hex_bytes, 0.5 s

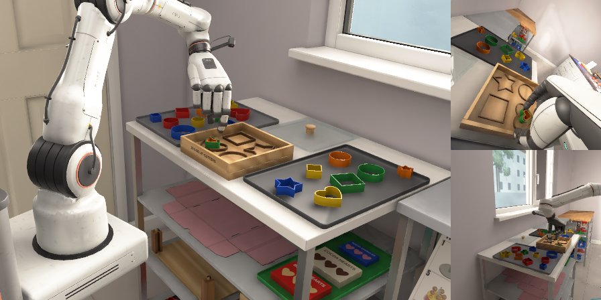R -13 459 1281, 0 100 -2, 38 -2 -93, 32, tips 21 30 176, 22 104 178, 9 62 105, -14 56 93, -30 56 81. Base. Camera 1391, 1 39 92, 100 -3 0

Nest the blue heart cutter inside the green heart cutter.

9BF5CB8007FB8171E4C348008008008008008008008008008008008007F980281A800800800
